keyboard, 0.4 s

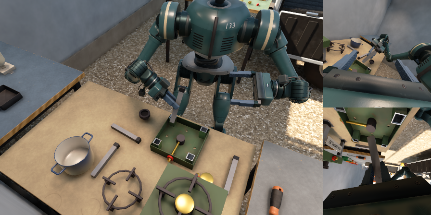R 51 613 568, 72 58 -38, 23 32 92, 19. L 248 497 540, -98 7 16, 14 -22 97, 110. Base. Camera 803, -1 74 67, 100 2 0

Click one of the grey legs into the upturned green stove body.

R> a12 f19 w32 i9 e9 l11 x19
